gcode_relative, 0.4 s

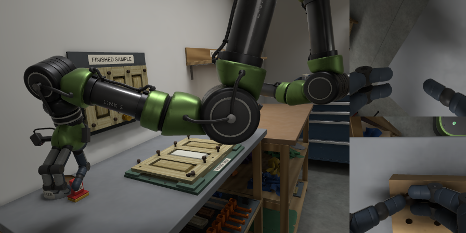R 350 -408 12, 0 -7 -100, -9 99 -7, 3, tips 0 -11 129, 12 9 130, -12 10 130. L 452 438 92, -18 33 -93, 44 -81 -38, 36, tips 0 27 129, 12 -26 130, -12 -26 131. Base. Camera 3 678 320, 56 -81 -19, -83 -55 -9

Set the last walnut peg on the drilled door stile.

T1 G91 G1 X-0.1 Y0.0 Z8.8 A0.0 B0.0 C0.0 S0.0
